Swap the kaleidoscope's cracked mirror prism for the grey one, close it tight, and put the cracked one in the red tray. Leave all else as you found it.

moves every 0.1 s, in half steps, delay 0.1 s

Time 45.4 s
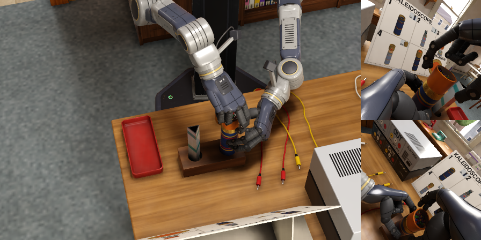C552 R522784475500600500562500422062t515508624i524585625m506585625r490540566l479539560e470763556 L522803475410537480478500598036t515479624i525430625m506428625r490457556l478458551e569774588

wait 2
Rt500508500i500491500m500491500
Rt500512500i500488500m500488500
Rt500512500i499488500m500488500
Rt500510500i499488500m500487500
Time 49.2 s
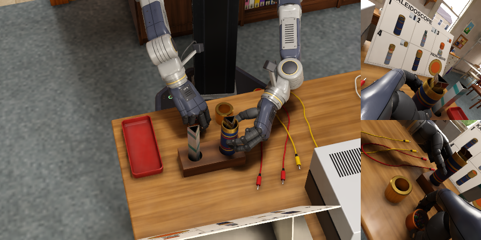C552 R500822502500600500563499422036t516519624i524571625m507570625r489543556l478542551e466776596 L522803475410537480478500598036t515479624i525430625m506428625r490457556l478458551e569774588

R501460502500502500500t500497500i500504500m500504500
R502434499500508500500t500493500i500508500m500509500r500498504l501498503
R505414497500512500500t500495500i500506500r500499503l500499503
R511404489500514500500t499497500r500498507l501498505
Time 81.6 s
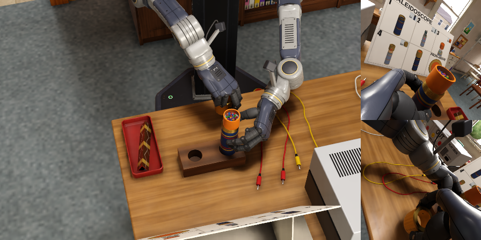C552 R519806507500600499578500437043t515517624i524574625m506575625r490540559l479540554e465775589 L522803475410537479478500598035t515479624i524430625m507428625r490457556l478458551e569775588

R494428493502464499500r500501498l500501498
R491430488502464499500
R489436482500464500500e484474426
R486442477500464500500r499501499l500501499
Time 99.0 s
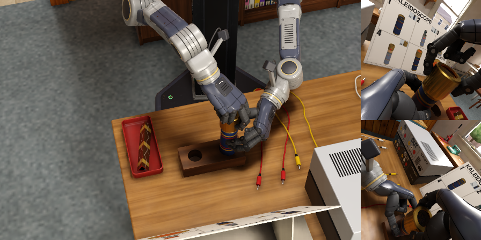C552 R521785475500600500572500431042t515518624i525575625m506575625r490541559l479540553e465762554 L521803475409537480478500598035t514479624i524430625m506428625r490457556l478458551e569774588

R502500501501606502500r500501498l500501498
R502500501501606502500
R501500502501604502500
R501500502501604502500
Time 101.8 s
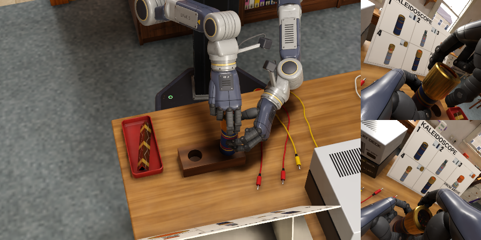C552 R522785475500600500516500401061t515509624i524585625m506585625r491540563l478539557e472764557 L521803475410537480478500598035t515479624i524430626m506428625r490457556l478458551e569774588

R498500501499396498500r500500502
R498498501501396498500
R500498500502396499500
R500498500502394499500
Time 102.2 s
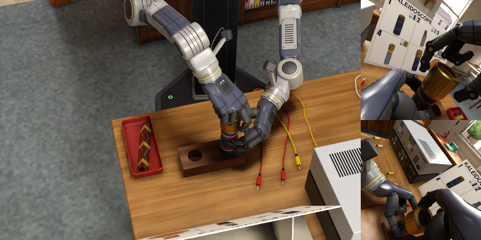C552 R522785475499600500582501443061t515509624i524585625m506585625r490540566l479539559e466760552 L521803475410537480478500598035t515479624i524430626m506428625r490457556l478458551e569774588

R501498502501396498500
R502496501501410498500
R501496502500424500500
R501498504500432500500
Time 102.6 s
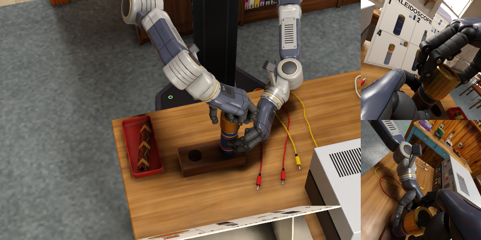C552 R522785475500600500599500516061t515509624i524585625m506585625r490540566l479539559e468745537 L521803475410537480478500598035t515479624i524430626m506428625r490457556l478458551e569774588

R501498504500454500500
R501496504500480500500
hold
R499498502
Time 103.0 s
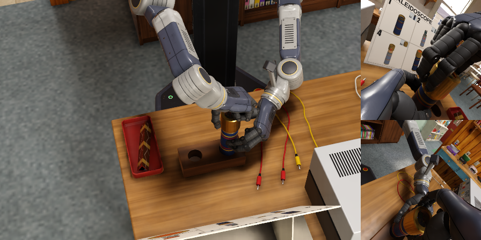C552 R522785475500600500587500549061t515509624i524585625m506585625r490540566l479539559e475732530 L521803475409537480478500598035t515479624i524430626m506428625r490457556l478458551e569774588

hold
Ri500499500m500499500
Rt500509500i500491500m500491500
Rt500512500i500488500m500488500
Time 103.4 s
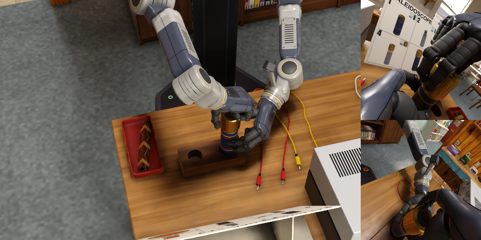C552 R522785475500600500587500549061t515509624i524584625m506585625r490540566l479539559e475732530 L521803475410537480478500598035t515479624i524430626m506428625r490457556l478458551e569774588

R499498504500502500500t500511500i500488500m500488500
Rt500499500i500499500m500499500
R499500504500508500500t501514498i499495499m500496498r500500498l500500499
R501500502500518500500t503528493i498489497m500490496r500500497l500500497
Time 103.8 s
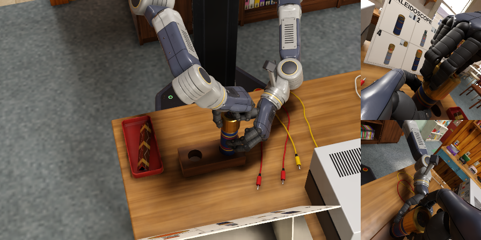C552 R522785475500600500588500548046t515514625i524576626m506576626r490540566l479539559e475732530 L521803475409537480478500598035t515479624i524430626m506428625r490457556l478458551e569774588

R501500502500540500500t504536489i498484496m499485495
R499498504500566500500t504534490i498483496r500500497l501501497
R499498504500582500500t504535489i498480495m499482494r500500497
R501500504500592500500l501501498e467576563
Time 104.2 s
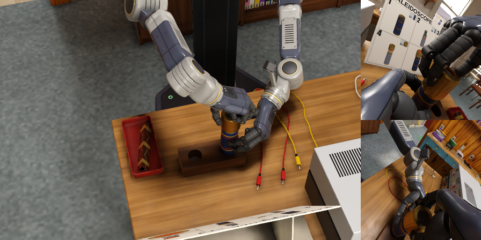C552 R522785475500600500598500519043t515518624i523576625m506576625r490540563l479540556e469744536 L522803475409537480478500598035t515479624i524430625m506428625r490457556l478458551e569774588

R503500503498600501500r500500497l500500498
R503498503500604500500
R503498503500604500500i499480496r500501497l500500498
R502500501500604500500
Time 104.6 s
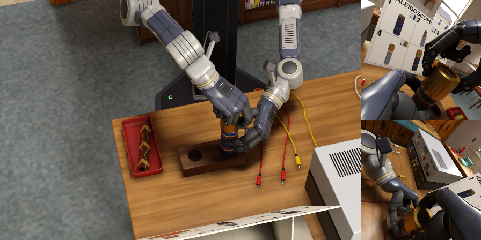C552 R522785475500600500585500447043t515518624i523576625m505575625r491540559l479540554e464759550 L521803475410537480478500598035t515479624i524430625m507428625r490457556l478458551e569775588

R502500501500604500500
R501500502501604502500m500483495r499501498l500501499
R502500501501606502500
R502500501501606502500
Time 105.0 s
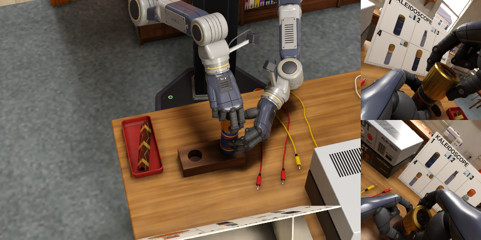C552 R522785475501600500521500402043t514518624i525576625m505575625r490541557l479541552e470764557 L522803475409537480478500598035t515479624i524430626m506428625r490457556l478458551e569775588

R503500503501604504500
R503500503501606504500
R502500501502604501500
R501500502502600501500
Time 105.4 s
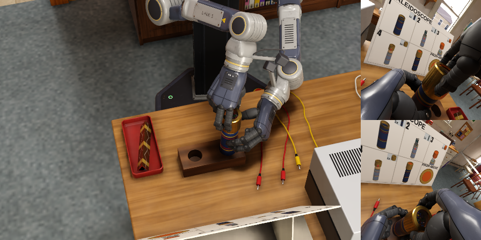C552 R522785475500600499443500418043t514517624i525575625m505575625r490542556l478541551e484758552 L521803475409537480478500598035t515479624i524429626m506428625r490457556l478458551e569775588

R501498504502594501500
R503498505502560501500
hold
hold
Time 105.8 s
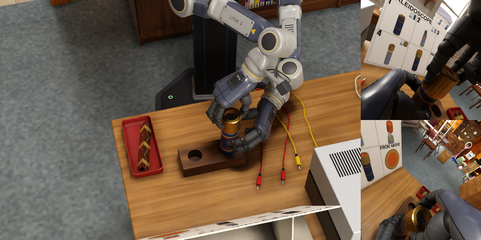C552 R522785475499600499405499467043t513517624i525575625m505575625r490542556l478541551e499744545 L522803474409537480478500598035t515479624i524429626m506428625r490457556l478458551e568775587

R499498504501500498500
Rt506536489r500501499l500501499
Rt506534490i497482496m501485496
Rt505527493i497486497m501488497
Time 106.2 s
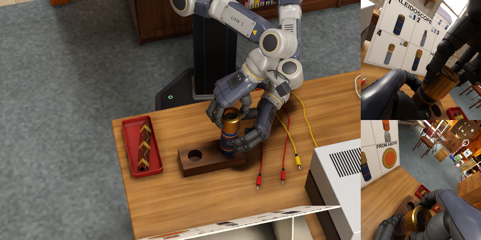C552 R522785475499600500405499469043t514517624i525575625m505575625r490542556l478542551e499744544 L521803475409537480478500598035t515479624i524429626m506428625r490457556l478458551e569775588

Rt501511498i499494499m500495499l500499500
R501498502501498498500t499500500i501500500m499500500r500499501l500499501
R501498502501488498500t499498500i501502500m499502500
R501500502500474500500t499498500i500503500m500503500
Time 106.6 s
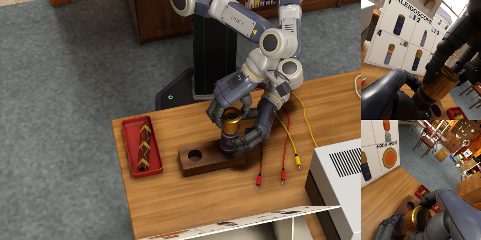C552 R522785475499600500405500468045t515516624i524576625m506576625r490542556l478541551e499744544 L522803475409537480478500598035t515479624i524429626m506428625r490457556l478458551e569775588

R499500502500444500500t499497500i500504500m500504500
R499500502499414498500t500492500i500508500m500509500r500499502l500500502e429564529
R497500503499400498500t501494500i500506500m500507500r500499506l500500503
R497500503500396500500t501497500i499503500m501503500r500499505l501499503
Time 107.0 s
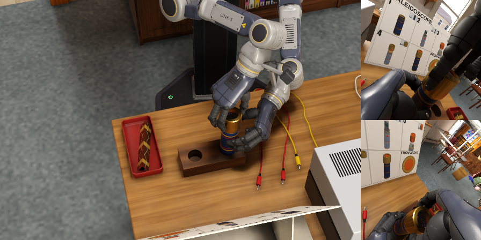C552 R522785475500600500427500432055t514511625i525581625m505581625r490541557l478541552e489754549 L522803475409537480478500598035t515479624i524429626m506428625r490457556l478458551e569774588

R499498502500396500500l501498505
R501498502500396500500r500500502
R501500502500396500500t500501500r500500502l501499504
R499500502500396500500r500500502
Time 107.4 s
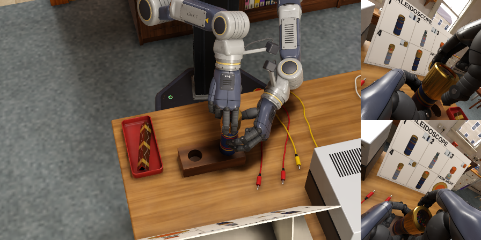C552 R522785475500600501498501400061t515508624i524584625m506584625r490540562l478539557e474763556 L522803475410537480478500598035t515479624i524429626m506428625r490457556l478458551e569774588

R498498501499396498500r500500502
R498498501499396498500r500500502
R498498501499396498500
R500500500502396499500
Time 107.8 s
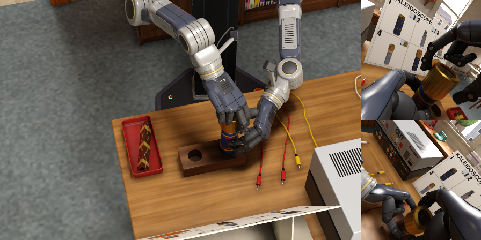C552 R522785475499600499571500429061t515509624i524584625m506584625r490540565l479539559e466762554 L521803475410537480478500598035t515479624i524429626m506428625r490457556l478458551e569774588

R500498500502396499500
R499496502502396499500
R501496502501410498500
R501496502501426498500
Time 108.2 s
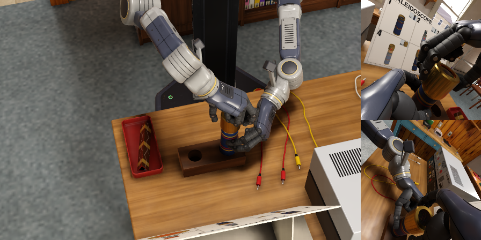C552 R522785475499600500600501502061t515509624i524584625m506584625r490540566l479539559e466749540 L521803475410537479478500598035t515479624i524429626m506428625r490457556l478458551e569774588

R501498504500434500500
R501498504500456500500
R501496504500482500500
hold
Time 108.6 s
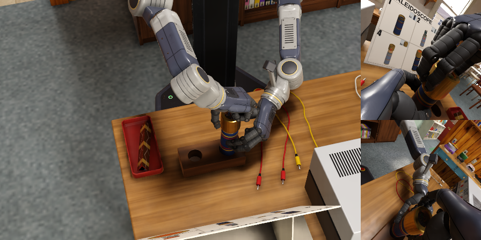C552 R522785475501600500588499547061t515509624i524584625m506584625r490540566l479539559e474733530 L521803475410537480478500598035t515479624i524429626m506428625r490457556l478458551e569774588

hold
Rt500501500i500499500m500499500
R499500502t500510500i500490500m500490500
R499500502500502500500t500512500i500488500m500488500
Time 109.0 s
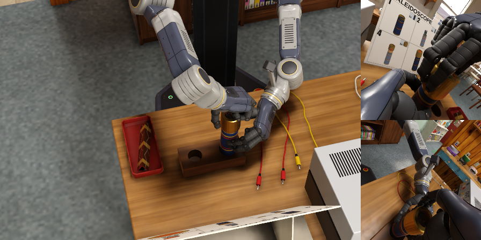C552 R522785475500600500587500549060t515509624i524584625m506584625r490540566l479539559e475732530 L521803475410537480478500598035t515479624i524429626m506428625r490457556l478458551e569774588

R499498502500504500500t500511500i500488500m500488500
R499498504500512500500t500499500i500499500m499500500
R499498504498526501500t501513498i499495499m500495498r500500499l500500499
R499500502498550501500t503528493i498489497m500489496r500500497l500500497
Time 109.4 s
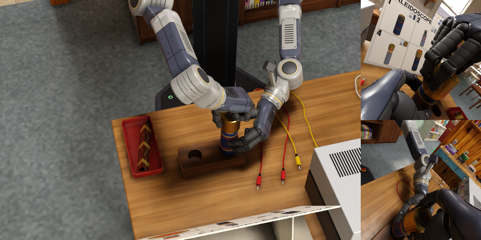C552 R522785475500600500589499545046t514515625i524575626m506576626r490540566l479539559e473734531 L521803475409537480478500598035t515479624i524429626m506428625r490457556l478458551e568774588

R501500502500572500500t504536489i498483496m500484495
R501498502500586500500t504534490r500500497l501500497e461574556
R501498504500598500500t504535489i498480495m499481494r500500497l501501498
R501498504500604500500l501501498
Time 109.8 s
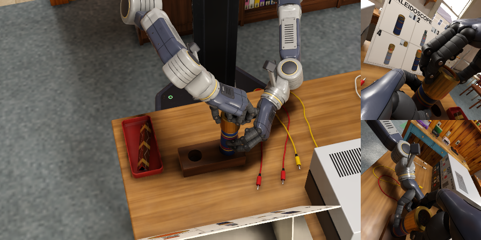C552 R522785475500600500600500496043t515518624i524576625m506576625r490540562l479539556e465750541 L521803475409537480478500598035t515479624i524429626m506428625r490457556l478458551e569774588

R501498504500604500500r500500497l500500498
R501498502500604500500
R502498501500604500500r500501497l500500498
R502498501500604500500
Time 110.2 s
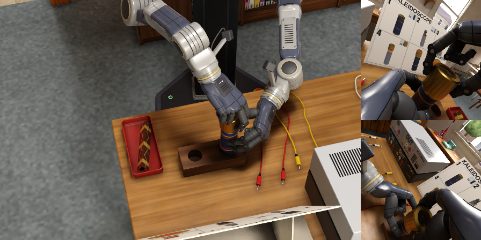C552 R522785475500600500567500425042t515518624i525575625m506576625r490540559l479539554e465762554 L521803475409537480478500598035t515479624i524429626m507428625r490457556l478458551e569774588

R501498502501604502500
R501500502501606502500r499501499l500501499
R501500502501606502500
R501498502502606501500
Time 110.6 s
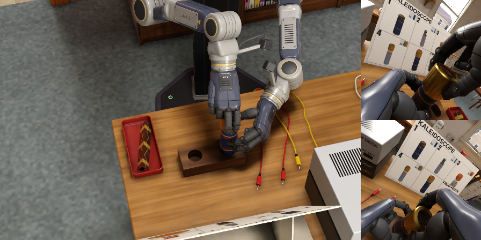C552 R522785475501600500493500400042t515518624i525575625m506576625r490541557l479540552e474763556 L521803475409537480478500598035t515479624i524429626m507428625r490457556l478458551e569774588

R501498502502606501500r500501499l500501499
R501498502501602502500
R501498504500598500500
R501498504500580500500
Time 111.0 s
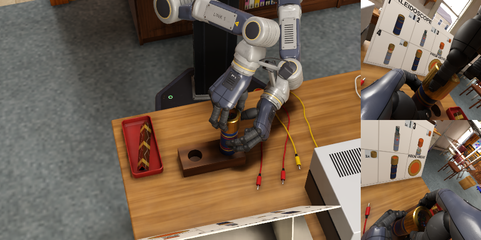C552 R522785475500600500423500436042t515518624i525575625m505575625r490542556l478541551e490753548 L521803475409537480478500598035t515479624i524429626m507428625r490457556l478458551e568774588

R501498504500542500500
hold
hold
hold
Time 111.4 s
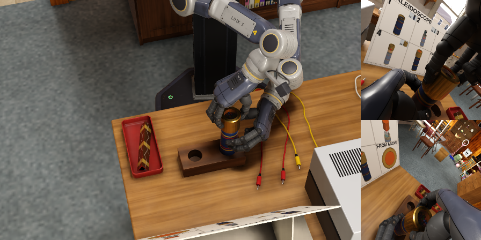C552 R522785475499600500405499469042t515518624i525575625m505575625r490542556l478542551e499744544 L521803475409537480478500598035t515479624i524429626m507428625r490457556l478458551e569774588

Rt502522495i498488498m500489497
R501498502501496498500t500504500i500498500m500498500
R499498502502488499500t500499500i500501500m500501500
R499498502500474500500t500498500i500503500m500503500
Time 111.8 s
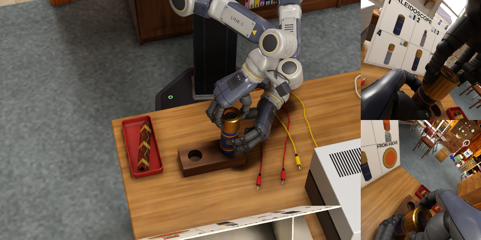C552 R522785475499600500405499468043t515517625i524575625m505575625r490542556l478542551e498744544 L521803475409537480478500598035t515479624i524429626m507428625r490457556l478458551e569774588

R501500502499442498500t499498499i500504500m500504500e449548520
R499500502499410498500t499494499i500506500m500506500r500499501l500499501
R497500503500398500500t499491499i500507500m500508500r500497503l500500503
R499498502500398500500t500495500i499504500m501504500r500499506l500499503
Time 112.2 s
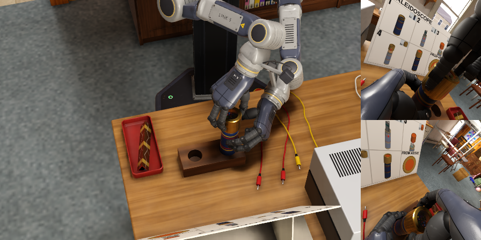C552 R522785475500600500428500431052t515513624i525580625m505580625r490542556l478541551e488754549 L522803475409537480478500598035t515479624i524429626m507428625r490457556l478458551e569774588

R501498502500398500500i499502500m501502500r500499505l501498506
R501500502500396500500t500501500
R501500502500396500500r500500502l500500503
R501498502499398498500t500501500r500500502l500500502
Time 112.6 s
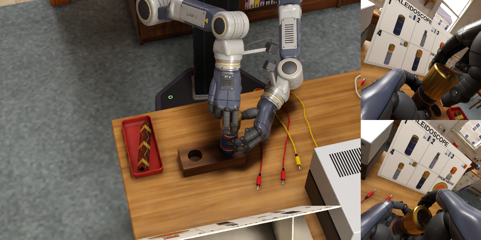C552 R522785475499600501499501400062t515508624i524584625m506585625r490540562l479539557e474763556 L521803475410537480478500598035t515479624i524429626m507428625r490457556l478458551e569774588

R500498500499398498500r500500502
R500498500500396500500r500500502
R500498500502396499500r500500502
R500500500501396498500
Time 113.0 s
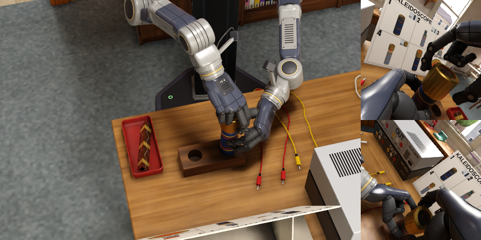C552 R522785475499600500571500430061t515509624i524584625m506585625r490540565l478539559e466762554 L521803475410537479478500598035t515479624i524429626m507428625r490457556l478458551e569774588

R500498500501396498500
R499496502502400499500
R501496502502412499500
R502498501500424500500
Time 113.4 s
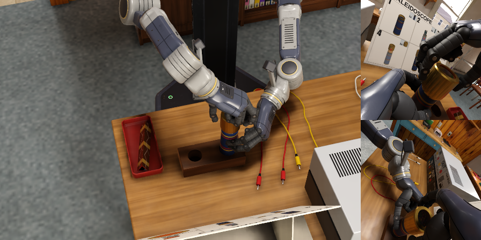C552 R522786475499600500600501501061t515509624i524584625m506585625r490540566l478539559e466749540 L521803475410537479478500598035t515479624i524429626m507428625r490457556l478458551e569774588

R501498502499434498500
R501496504499462498500
R501496504500488500500 Lt503466488i499517495m499519493
hold
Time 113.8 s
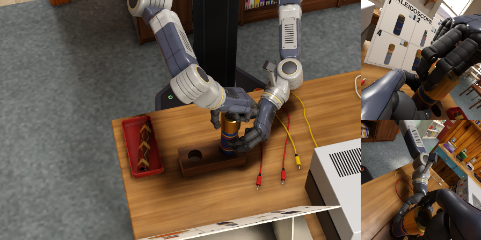C552 R522785475501600500589500545061t515509624i524584625m506585625r490540566l478539559e473734531 L521803475409537480478500598035t515479624i524429626m507428625r490457556l478458551e569774588

hold
Rt500505500i500496500m500496500
Rt500513500i500488500m500488500
R501498504500502500500i500488500
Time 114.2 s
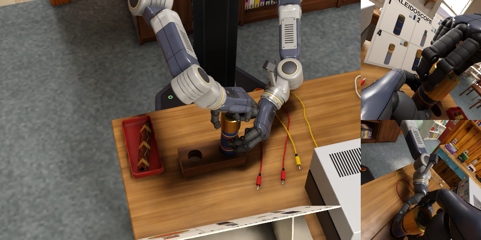C552 R522785475500600500589500546059t515510624i524584625m506584625r490540566l478539559e474733530 L521803475410537480478500598035t515479624i525430625m507428625r490457556l478458551e569774588

R499498504500504500500t500511500i500488500m500488500
R499498502500512500500t501506499i499498499m500499499
R499498502500526500500t502520496i499493498m500493497r500501498l501500498
R499500502500550500500t504533491i498487497m499487495r500500497
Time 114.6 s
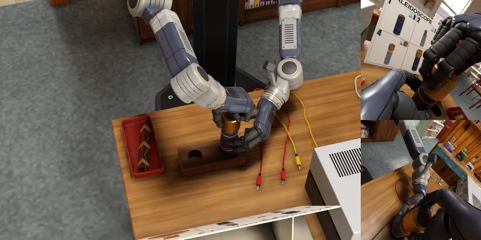C552 R522785475500600500591500542045t514515625i524575626m506575626r490540566l478539559e473735531 L521803475410537480478500598035t515479624i525430625m507428625r490457556l478458551e569774588

R501500502500570500500t504535490i498483496m499484495r500500497l501501497e457572547
R499498504500584500500t504535490i498480496m499482495r500500497
R501498504500594500500r500500497l501500498
R502500501500598500500t504535489r500500497l500500498
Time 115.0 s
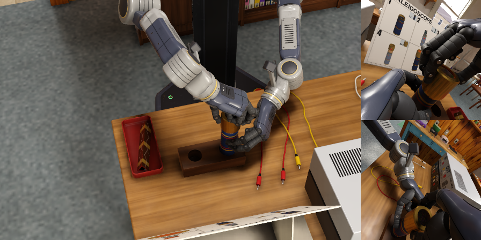C552 R522785475500600500600500493043t514518624i524576625m506576625r490540563l479540556e464750541 L521803475410537480478500598035t515479624i525430625m507428625r490457556l478458551e569775588

R502500501500598500500r500500497l500500498
R501500502500598500500
R501500502500598500500r500501497l500501498
R501500502501598502500
